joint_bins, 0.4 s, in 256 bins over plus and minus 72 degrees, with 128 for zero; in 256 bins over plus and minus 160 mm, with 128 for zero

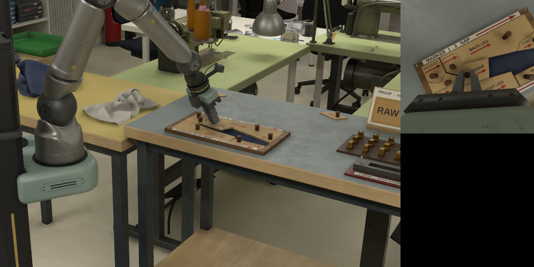R joints 54 20 47 124 -17 18 -7, 525 -76 39, 44 7 -90, 16 -99 1, 13. Torso joints 455. Base. Camera -418 -1799 768, 43 82 -37, 89 -45 2

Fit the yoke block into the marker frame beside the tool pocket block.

126 129 126 128 127 127 129 0 128 128 128 128
